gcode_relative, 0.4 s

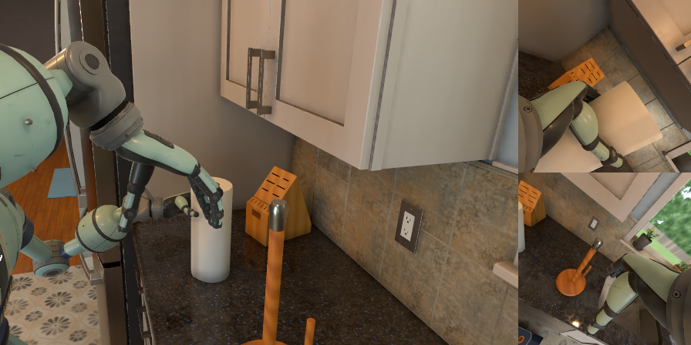R 386 -238 422, 0 0 -100, 100 0 0, 96, tips 15 -12 123, 21 106 124, 4 106 125, -13 107 122. L 576 243 209, 65 -76 1, -76 -65 1, 96, tips 16 18 118, 22 -97 126, 4 -97 126, -12 -100 122. Camera 305 -742 669, 36 87 -33, 93 -37 5

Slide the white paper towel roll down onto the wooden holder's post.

T2 G91 G1 X-0.6 Y0.1 Z10.2 A0.0 B0.0 C0.0 S88.8
T2 M100 (thumb) 0.2 3.5 -1.1
T2 M100 (index) -0.7 -1.9 0.2
T2 M100 (middle) 0.1 -2.0 -0.2
T2 M100 (ring) 0.0 0.2 -0.8
